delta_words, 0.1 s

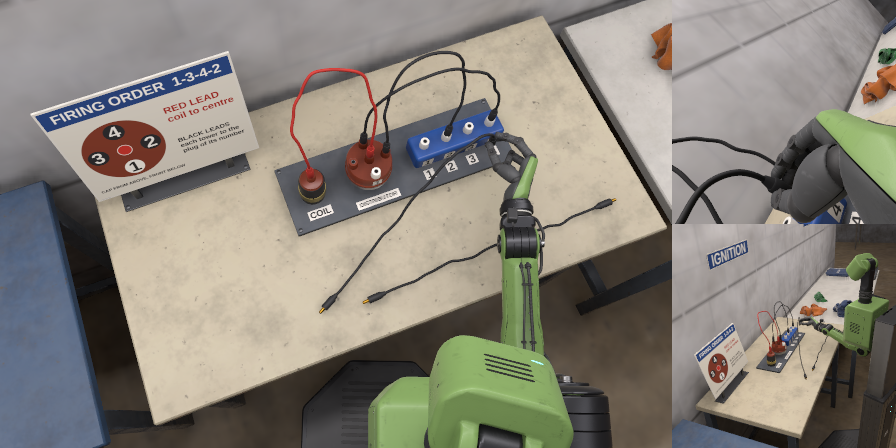R 329 1093 544, -57 11 82, 81 -12 58, 9, tips 13 35 124, 23 58 125, 8 59 125, -11 43 56. Base. Camera 1242, 0 95 32, 100 0 0

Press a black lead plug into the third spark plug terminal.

R left 18 down 4 away 41 tipnear 3 cw 1 tipleft 4 close 9t506527489i498489496m497485493r500500500 B500500500
